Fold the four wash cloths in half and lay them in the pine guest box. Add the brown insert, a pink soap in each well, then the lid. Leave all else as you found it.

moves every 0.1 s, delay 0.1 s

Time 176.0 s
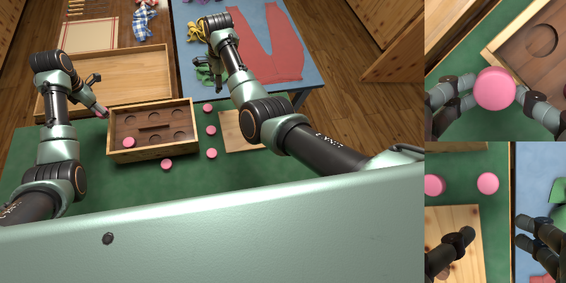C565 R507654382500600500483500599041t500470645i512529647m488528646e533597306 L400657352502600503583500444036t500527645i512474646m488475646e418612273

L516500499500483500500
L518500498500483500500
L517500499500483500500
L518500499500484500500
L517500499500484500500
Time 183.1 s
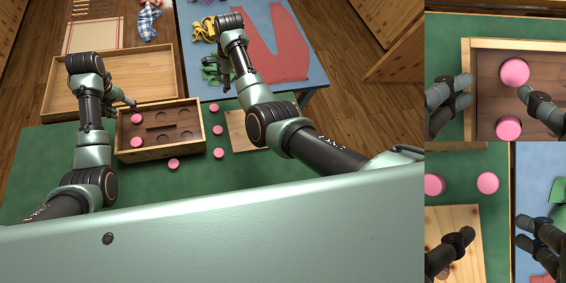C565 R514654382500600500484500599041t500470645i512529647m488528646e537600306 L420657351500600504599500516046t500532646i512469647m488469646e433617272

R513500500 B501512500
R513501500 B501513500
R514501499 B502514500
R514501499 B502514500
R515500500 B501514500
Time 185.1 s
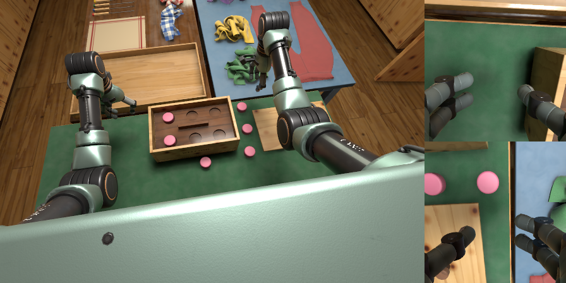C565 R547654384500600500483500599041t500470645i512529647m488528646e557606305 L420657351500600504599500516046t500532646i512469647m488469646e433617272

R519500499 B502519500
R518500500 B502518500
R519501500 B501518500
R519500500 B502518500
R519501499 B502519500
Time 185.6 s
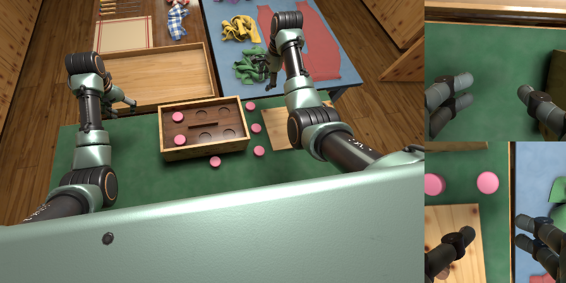C565 R556654385500600500483500599041t500470645i512529647m488528646e563605306 L420657351500600504599500516046t500532646i512469647m488469646e433617271

R518501500 B502518500
R517501500 B501518500
R518500500 B502518501
R517500499 B502517500
R517500500 B502517500
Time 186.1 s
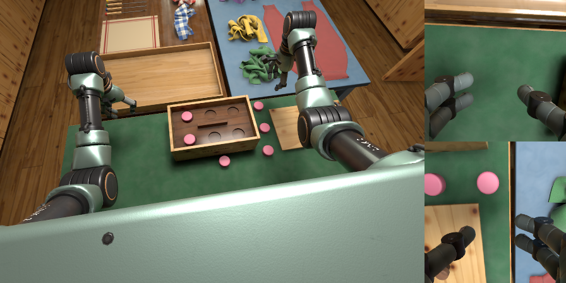C565 R565654385500600500483500599041t500470645i512529647m488528646e569605306 L420657351499600504599500516046t500532646i512469647m488469646e433617272

R516500500 B501517500
R516500500 B501516500
R515500499 B501515500
R515500500 B502515500
R516501500 B502515500
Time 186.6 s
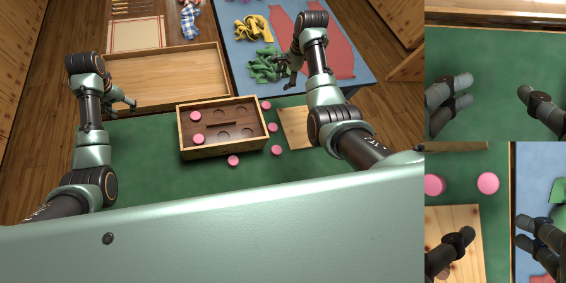C565 R574654386500600500484500599041t500470645i512529647m488528646e574604306 L420657351500600504599500516046t500532646i512469647m488469646e433617272

R514501500 B502514500
R513500499 B501513500
R513500499 B501513500
R512500499 B501513500
R511500499 B501512500
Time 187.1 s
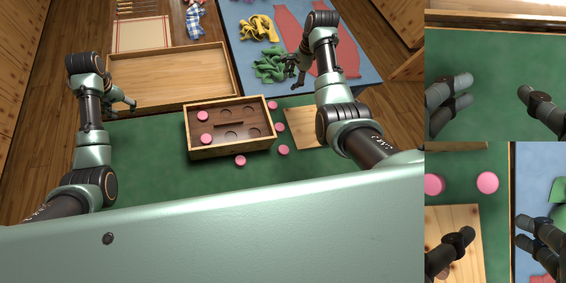C565 R581654386500600500484500599041t500470645i512529647m488528646e578602306 L420657351499600504599500516046t500532646i512469647m488469646e433617271

R511500500 B501511500
R510500500 B501510500
R510500500 B501510500
R509500499 B501509500
R508500499 B501508500
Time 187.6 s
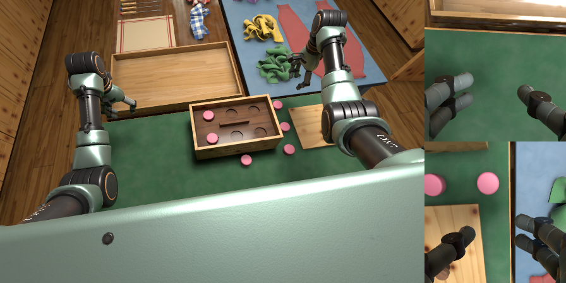C565 R586654387500600500484500599041t500470645i512529647m488528646e581601307 L420657351499600504599500516046t500532646i512469647m488469646e433617272

R508500499 B501508500
R506501499 B501507500
R505501499 B501506500
R505500499 B500505500
R505500499 B500504500
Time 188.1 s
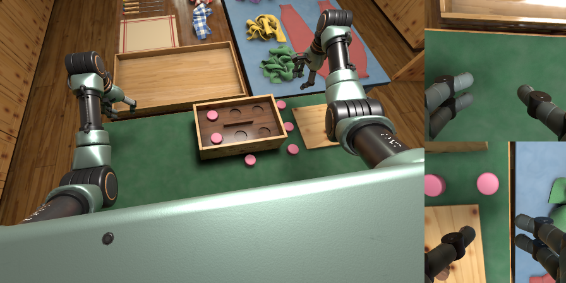C565 R590654387500600500483500599041t500470645i512529647m488528646e583599307 L420657351499600504599500516046t500532646i512469647m488469646e433617272

R504500498 B500503500
R503500498 B500503500
hold
hold
R500500499
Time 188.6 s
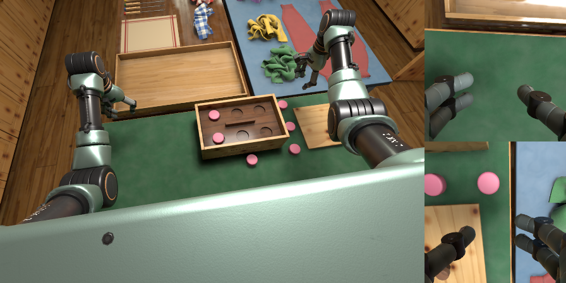C565 R592654387500600500484500599041t500470645i512529647m488528646e583599307 L420657351499600504599500516046t500532646i512469647m488469646e433617272

hold
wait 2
R499500499
hold
hold
R495504496t500492500i500508500m500508500
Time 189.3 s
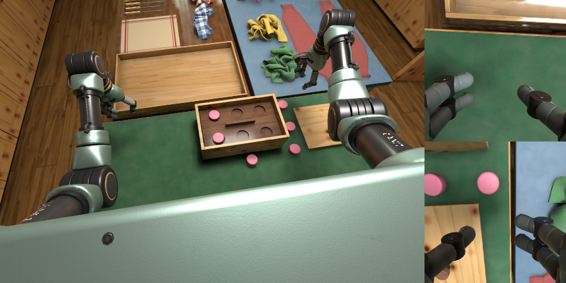C565 R592654387500600500484500599041t500470645i512529647m488528646e583599308 L420657351499600504599500516046t500532646i512469647m488469646e433617272

R490508493500500501500t500490500i500510500m500511500
R485515490i500509500
R484518490500500502500
R484522490
R487522492500500502500
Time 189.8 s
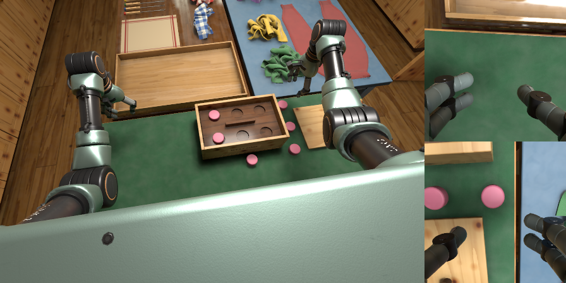C565 R586660384498600500483500599061t500461645i512538647m488539646e582603304 L420657351499600504599500516046t500532646i512469647m488469646e433617272

R490524493
R493524495
R496520496
R498515497
R499508498
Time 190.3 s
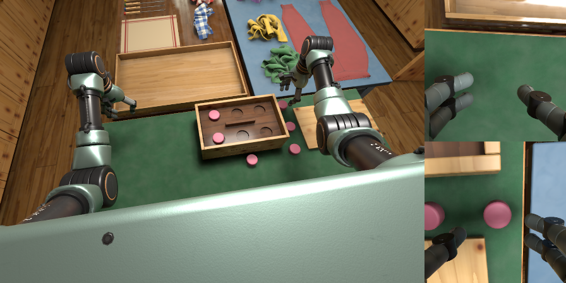C565 R582671381496600499484500599061t500460645i512539647m488539646e579606302 L420657351499600504599500516046t500532646i512469647m488469646e433617272

hold
hold
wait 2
R500505500
R500511501
R500518501
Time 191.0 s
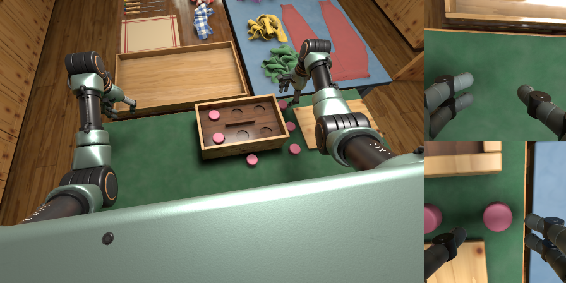C565 R582673381497600499484500599061t500460645i512539647m488539646e578606302 L420657351499600504599500516046t500532646i512469647m488469646e433617272

R500521501
R499523500
R499523499
R499519499
R500513499
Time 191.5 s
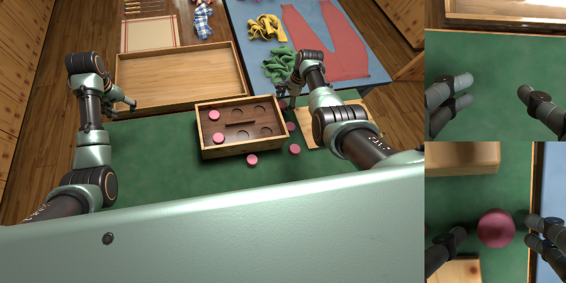C565 R582685382496600499483500599061t500460645i512539647m488539646e576603306 L420657351499600504599500516046t500532646i512469647m488469646e433617272

R500506499
hold
R500500499
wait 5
R499500498
hold
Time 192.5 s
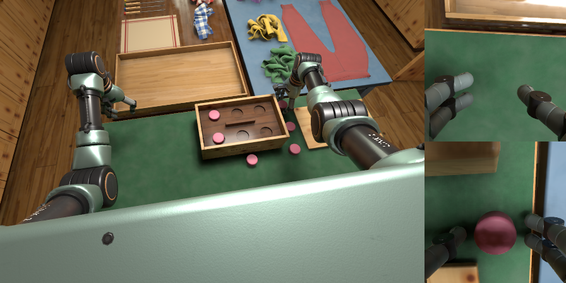C565 R582687382497600499483500599061t500460645i512539647m488539646e575601308 L420657351499600504599500516046t500532646i512469647m488469646e433617272

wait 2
Rt500504500i500496500m500496500
Rt500505500i500495500m500495500
Rt500505500i500495500
Rt500505500i500495500m500495500
Rt500505500i500495500m500495500
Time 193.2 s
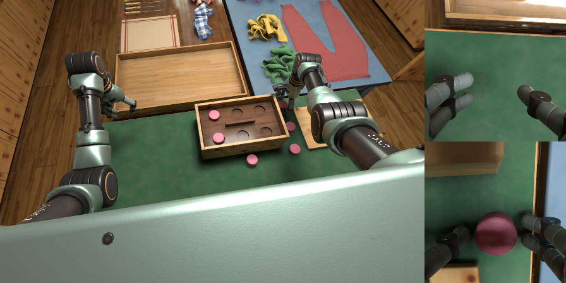C565 R582687382497600499483500599053t500465645i512535647m488535646e575602308 L420657351499600504599500516046t500532646i512469647m488469646e433617272

Rt500505500i500495500m500495500
Rt500505500i500495500m500495500
Rt500505500i500495500m500495500
Rt500505500i500495500m500495500
Rt500501500i500495500m500501500
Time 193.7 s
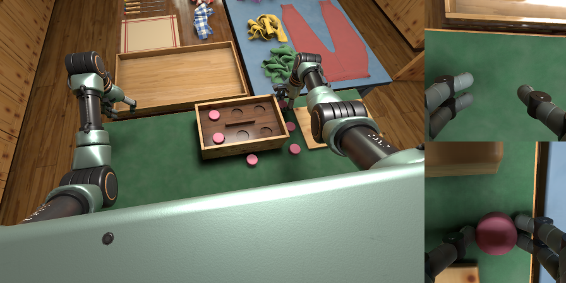C565 R582687382497600499483500599039t500472646i512528647m488528646e575602308 L420657351499600504599500516046t500532646i512469647m488469646e433617272

Rt500499500i500495500m500501500
Rt500502500i500499500m500499500
Rt500506498i500498499m500496499
hold
Rt500505499
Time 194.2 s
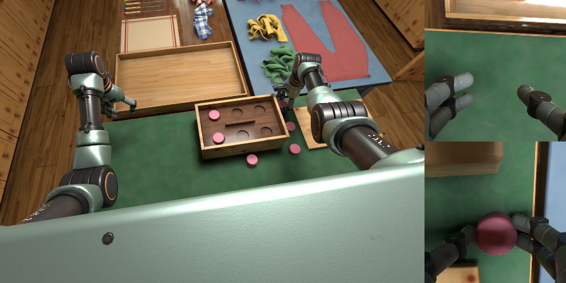C565 R582687382497600499483500599037t500473646i512525647m488528647e575602308 L420657351499600504599500516046t500532646i512469647m488469646e433617272

Ri500497499
hold
hold
R500492499m500496500
R501483499t500505499
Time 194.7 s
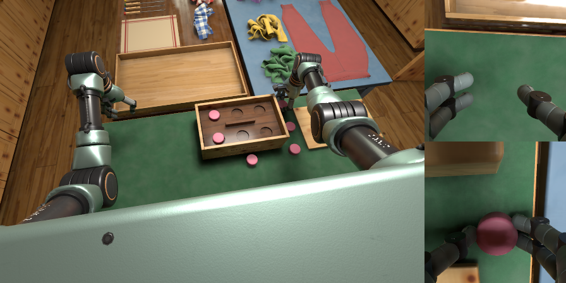C565 R582687382497600499483500599036t500473646i512525647m488528646e575602308 L420657351499600504599500516046t500532646i512469647m488469646e433617272

R501474499
R501471498i500496499m500496499
R500470498
R500473497500501501500t500505499m500495499
R499475498500506501500t500506498
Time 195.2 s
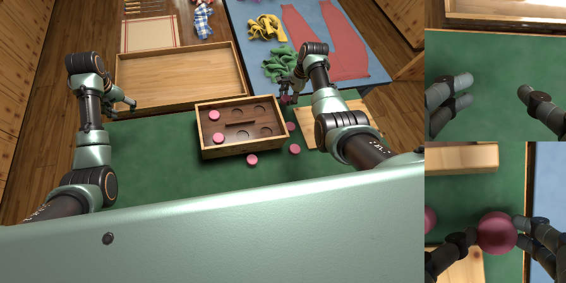C565 R582675382497600500483500599036t500473646i512525646m488528647e578606303 L420657351499600504599500516046t500532646i512469647m488469646e433617272

R499477497499512500500
R497478496499515500500
R497479496500516500500
R496481495500517500500
R495484494500517500500
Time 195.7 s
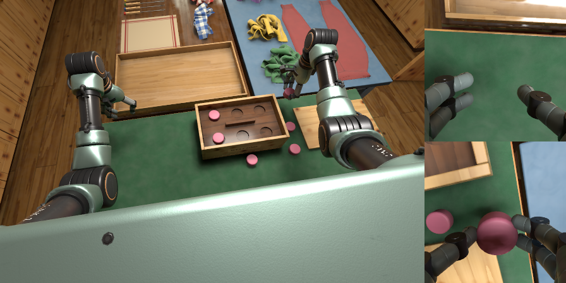C565 R581663381496600500503500600035t500474645i512525646m488528647e581607301 L420657351499600504599500516046t500532646i512469647m488469646e433617272

R494488494500517500500
R493493494500516500500
R492497494500516500500
R491499494500516500500
R490499493500517500500
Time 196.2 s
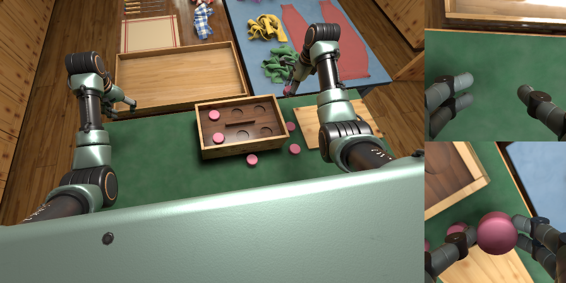C565 R578658378497600501532500595035t500474645i512525646m488528647e581609298 L420657351499600504599500516046t500532646i512469647m488469646e433617272

R488500492500516500500
R487500491500516500500
R485500491500517501500
R484500491500517501500
R483500491500516500500
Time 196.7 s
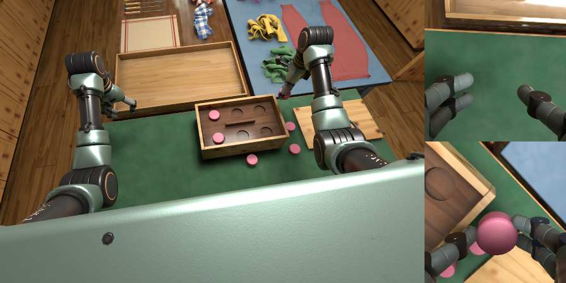C565 R572657375497600503558500581035t500474645i512525646m488528647e578613295 L420657351499600504599500516046t500532646i512469647m488469646e433617272

R483500491500516500500
R483500490500516500500
R483500490500517500500
R482500491500517500500
R482501491499516500500
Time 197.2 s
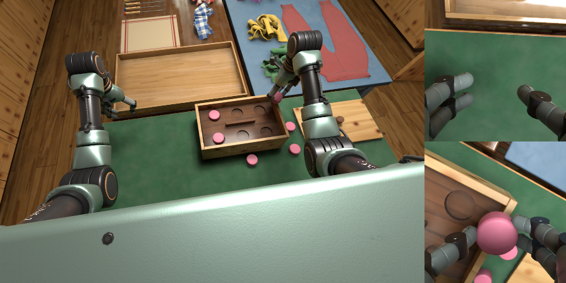C565 R564657371498600504579500561035t500474645i512525646m488528647e573616291 L420657351499600504599500516046t500532646i512469647m488469646e433617272

R483500492499516500500
R484500492500516500500
R484502492500517500500
R486509492500517500500
R487516494500516500500
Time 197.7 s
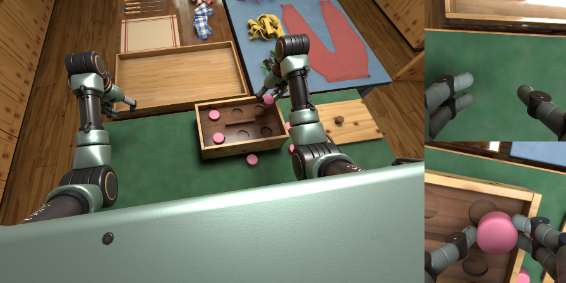C565 R555657367499600503593500536035t500474645i512525646m488528647e566619288 L420657351499600504599500516046t500532646i512469647m488469646e433617272

R489519495500513500500
R493516497500509500500
R496510497
R499504499501501500500
hold
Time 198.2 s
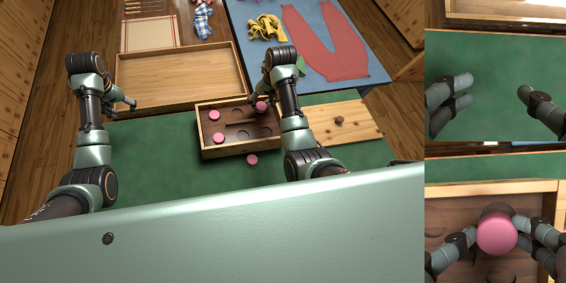C565 R551664365499600503599500516035t500474645i512525646m488528647e562621285 L420657351499600504599500516046t500532646i512469647m488469646e433617272

hold
hold
R500500499
R500501499
R501504500
R501506501
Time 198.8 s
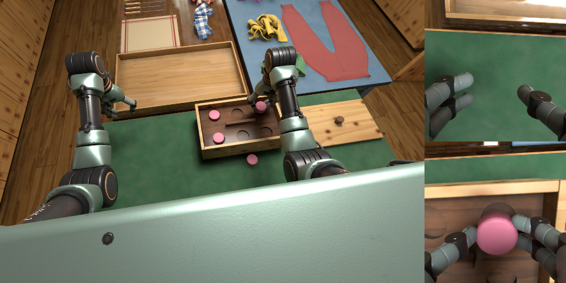C565 R551665365499600504599500517035t500474645i512525646m488528647e562621285 L420657351499600504599500516046t500532646i512469647m488469646e433617272

R502507501
R501507501
R501507501
R501505501
hold
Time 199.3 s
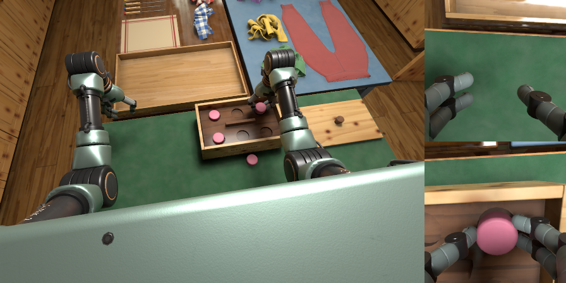C565 R551668366499600504599500517035t500474645i512525646m488528647e562621285 L420657351499600504599500516046t500532646i512469647m488469646e433617272

R500501499
Rt500505499m500494498
hold
R500501499
R500503499
R500504499
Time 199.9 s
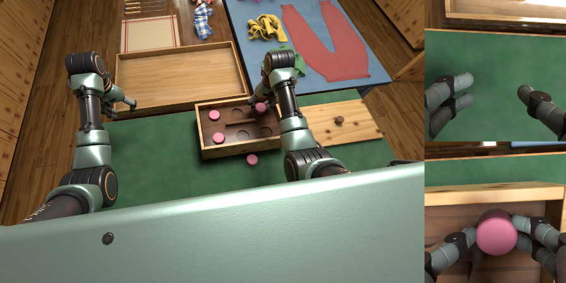C565 R551669366499600504599500517035t500473645i512524646m488527646e562621285 L420657351499600504599500516046t500532646i512469647m488469646e433617272

R500504498
R500504498
R500504499
R500503499
R500502499
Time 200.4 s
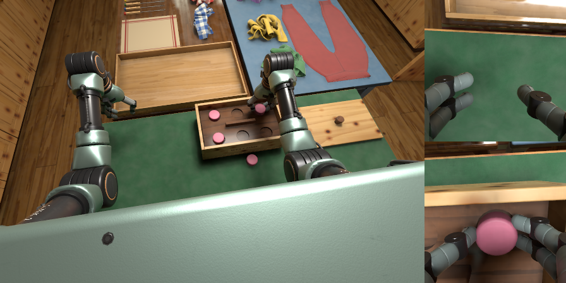C565 R551670366499600504599500517035t500473645i512524646m488527646e562621285 L420657351499600504599500516046t500532646i512469647m488469646e433617272

R500501499
hold
hold
Rt500503500i500498500m500497500
Rt500501500i500499500m500499500
Rt500499500i500502500m500502500
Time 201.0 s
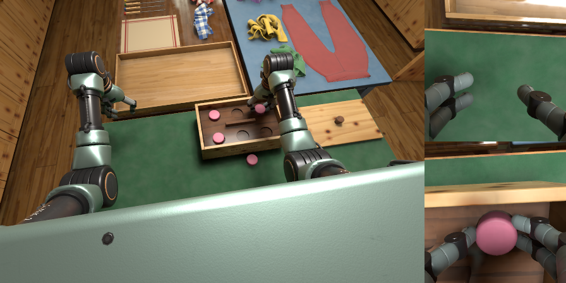C565 R551671366499600504599500517036t500473646i512525647m488527646e562621285 L420657351499600504599500516046t500532646i512469647m488469646e433617272

Rt500497500i500503500m500503500
Rt500496500i500504500m500504500
Ri500504500
Rm500501500
Ri500502500
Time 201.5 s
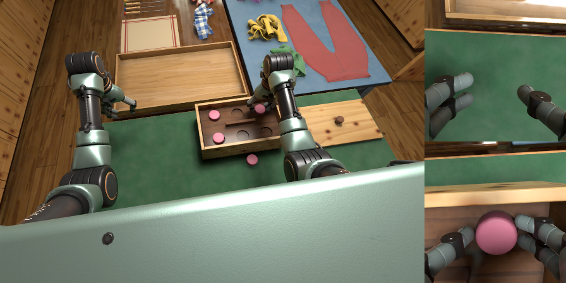C565 R551671366499600504599500517045t500469646i512529647m488531646e562621285 L420657351499600504599500516046t500532646i512469647m488469646e433617272

hold
Ri500501500
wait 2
R500496499
R500488499
R500481499
R500479499
R500484499
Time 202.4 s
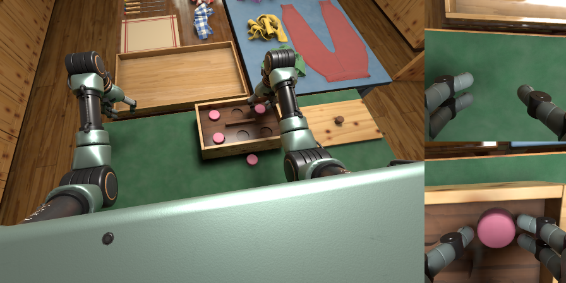C565 R551666366499600504599500517046t500468646i512531647m488531646e562621285 L420657351499600504599500516046t500532646i512469647m488469646e433617272

R500492499
hold
hold
hold
hold
R502498499500497500500t500496500i500504500m500503500
